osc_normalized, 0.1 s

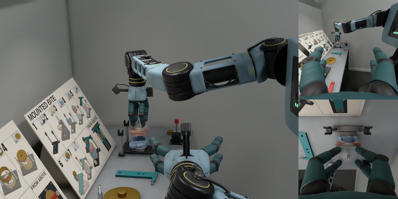R 373 -635 119, -1 0 -100, -43 -90 0, 33, tips 19 -24 129, 19 25 130, -19 25 130, -19 -24 130. L 451 41 298, -34 -94 -7, -94 34 0, 112, tips 19 66 131, 19 -66 131, -19 -66 131, -19 66 131. Base. Camera 754 843 679, -26 -92 -30, -96 28 -3

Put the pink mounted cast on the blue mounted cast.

[-0.002, -0.002, -0.003, 0.000, 0.000, 0.000, 0.68, 0.000, 0.000, 0.000, 0.000, 0.000, 0.000, 0.000, 0.000, 0.000, 0.000, 0.000, 0.000, 0.000, 0.000, 0.000, 0.000, 0.000, 0.000, -1.00, 0.000, 0.000, 0.000, 0.000, 0.000, 0.000, 0.000, 0.000, 0.000, 0.000, 0.000, 0.000, 0.000, 0.000, 0.000]
